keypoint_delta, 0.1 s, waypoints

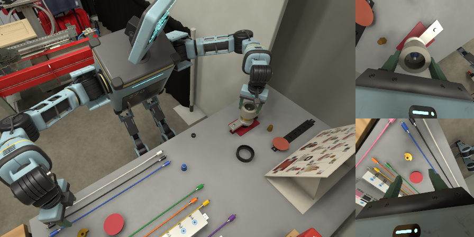R -374 703 209, 0 100 0, -15 0 99, 70. L 315 758 687, 0 100 0, -92 0 40, 71. Base. Camera 884, -3 77 64, 100 4 0

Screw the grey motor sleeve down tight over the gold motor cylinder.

R500500500501500500499500500 L502500499509500496490500503 B500499500
